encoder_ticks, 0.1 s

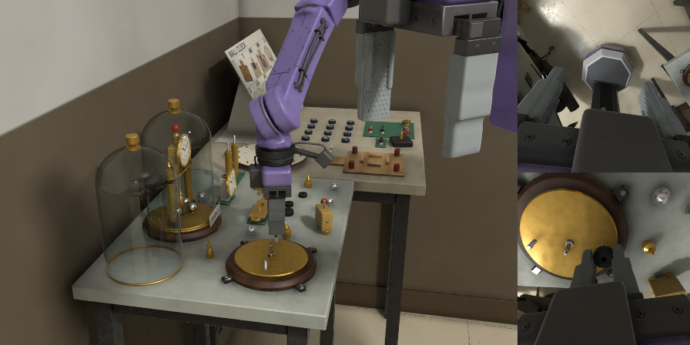R joints 130 72 16 116 -78 -62 79, 392 -380 63, 0 0 -100, -41 -91 0, 23. L joints 142 19 46 82 -8 -99 69, 532 125 414, 0 0 -100, 0 -100 0, 94. Torso joints 819. Base. Camera 836 473 551, -40 -84 -37, -90 44 -2
3523,2866,2231,3363,1162,1340,2944,23,3667,2264,2567,2976,1955,921,2835,94,819,0,0,2048

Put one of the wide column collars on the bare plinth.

3517,2864,2232,3360,1158,1347,2942,0,3666,2264,2567,2975,1955,921,2834,94,819,0,0,2048
